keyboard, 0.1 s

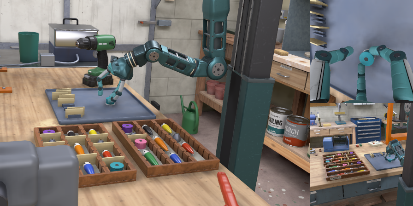R -143 452 1471, -39 92 0, 92 39 1, 41, tips 0 -28 152, 25 14 153, -26 15 152. Base. Camera 490, 2 30 95, 100 -8 0

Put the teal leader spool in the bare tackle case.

> x14 thumb 0 3 -1 index -5 -2 -1 middle 4 -2 -2
